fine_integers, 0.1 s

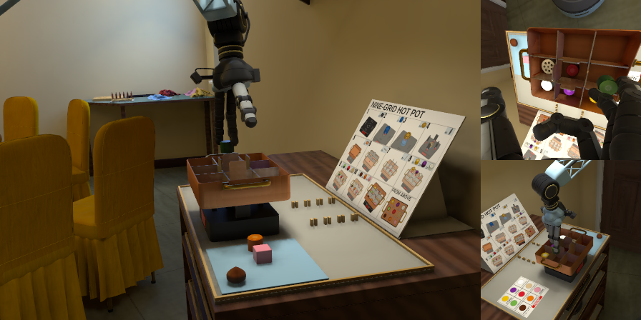R 714 -3 234, -6 -29 -96, 19 94 -29, 152, tips 0 -117 161, 30 107 170, 0 64 179, -30 -25 119. Camera 254 -1009 424, 40 89 -23, 90 -42 -4
71440,-325,23436,-3017,-30620,4613,15230,0,-11716,16064,3034,10663,17048,0,6433,17886,-3034,-2533,11928

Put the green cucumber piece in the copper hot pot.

71444,-222,20916,-3021,-30664,4462,15228,0,-11679,16086,3034,9600,17641,0,7689,17660,-3034,-2509,11969
